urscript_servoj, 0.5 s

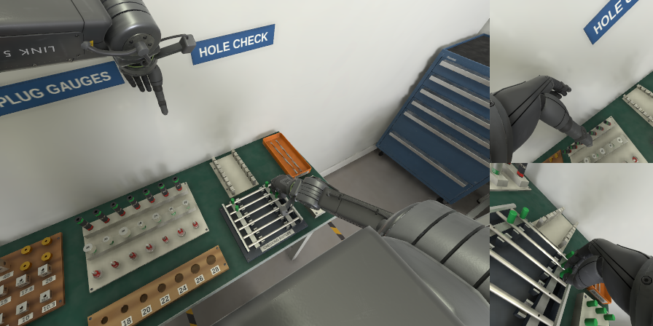R joints -20 47 -12 113 12 -42 37, 401 -320 897, 10 -3 -99, 100 2 9, 5, tips 11 30 104, 18 49 106, 3 47 106, -8 34 55, -18 33 50. L joints 120 5 -110 84 -95 69 -99, 562 -64 1278, 0 0 -100, -100 0 0, 81, tips 13 10 103, 18 -89 104, 3 -90 105, -11 -90 102, -24 -88 86. Torso joints 893. Base. Head -29 52. Camera 119 -38 1557, 54 -30 -79, -48 -88 0
servoj([-0.3520, 0.8273, -0.2108, 1.9725, 0.2030, -0.7394, 0.6495]) # right
rq_move(240) # right
set_thumb([0.011, 0.030, 0.104]) # right
set_index([0.018, 0.049, 0.106]) # right
set_middle([0.003, 0.047, 0.106]) # right
set_ring([-0.008, 0.034, 0.055]) # right
set_little([-0.018, 0.033, 0.050]) # right
servoj([2.0969, 0.0955, -1.9218, 1.4737, -1.6613, 1.2010, -1.7253]) # left
rq_move(0) # left
set_thumb([0.013, 0.010, 0.103]) # left
set_index([0.018, -0.089, 0.104]) # left
set_middle([0.003, -0.090, 0.105]) # left
set_ring([-0.011, -0.090, 0.102]) # left
set_little([-0.024, -0.088, 0.086]) # left
set_torso([0.893])
set_base([0.000, 0.000, 0.0000])
set_head([-0.4985, 0.9009])

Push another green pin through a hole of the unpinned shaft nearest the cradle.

servoj([-0.3461, 0.8025, -0.2232, 1.9459, 0.1721, -0.7260, 0.6439]) # right
rq_move(255) # right
set_thumb([0.013, 0.037, 0.102]) # right
set_index([0.018, 0.042, 0.103]) # right
set_middle([0.003, 0.047, 0.105]) # right
set_little([-0.018, 0.033, 0.049]) # right
servoj([2.0964, 0.0944, -1.9217, 1.4715, -1.6608, 1.2012, -1.7266]) # left
